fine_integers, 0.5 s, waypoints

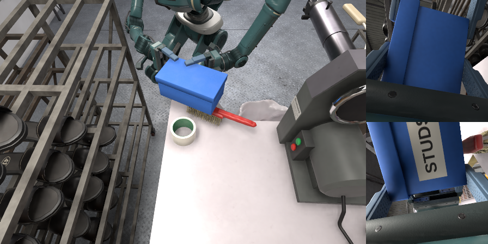R 344 341 154, -1 100 0, 1 0 -100, 99. L 325 394 154, 94 -34 -1, -1 0 -100, 98. Camera 710 829 730, -33 -43 -84, -74 67 -4
34405,34068,15390,-15677,-154,-6,9851,32530,39387,15389,-10338,14650,-14593,9849

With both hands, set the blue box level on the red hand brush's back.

34548,34094,15006,-15677,-217,56,5866,32635,39468,14994,-10424,14539,-14492,5854
